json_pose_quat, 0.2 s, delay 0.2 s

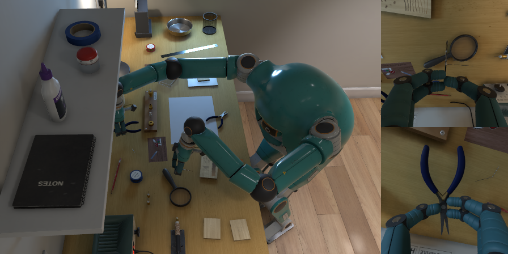R 680 -344 49, 4 -1 -100, 14 99 0, 9, tips 0 -15 129, 12 12 130, -12 10 130. L 588 -4 113, 24 -13 -96, 53 85 1, 0, tips 0 7 129, 12 -6 131, -12 -6 130. Base. Camera 1008 780 1294, -36 -58 -73, -86 51 1
{"right": {"position": [0.680, -0.344, 0.049], "rotation": [0.020, 0.070, 0.997, -0.002], "gripper": 0.009, "thumb": [0.000, -0.015, 0.129], "index": [0.012, 0.012, 0.130], "middle": [-0.012, 0.010, 0.130]}, "left": {"position": [0.588, -0.004, 0.113], "rotation": [0.134, 0.272, 0.953, -0.032], "gripper": 0.000, "thumb": [0.000, 0.007, 0.129], "index": [0.012, -0.006, 0.131], "middle": [-0.012, -0.006, 0.130]}, "base": [0.000, 0.000, 0.000]}

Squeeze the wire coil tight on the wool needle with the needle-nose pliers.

{"right": {"position": [0.659, -0.293, 0.085], "rotation": [0.079, -0.057, 0.995, -0.016], "gripper": 0.000, "thumb": [0.000, -0.011, 0.127], "index": [0.012, 0.008, 0.128], "middle": [-0.012, 0.007, 0.128]}, "left": {"position": [0.587, 0.001, 0.103], "rotation": [0.117, 0.265, 0.957, -0.027], "thumb": [0.000, 0.006, 0.129], "index": [0.012, -0.003, 0.129], "middle": [-0.012, -0.002, 0.127]}}
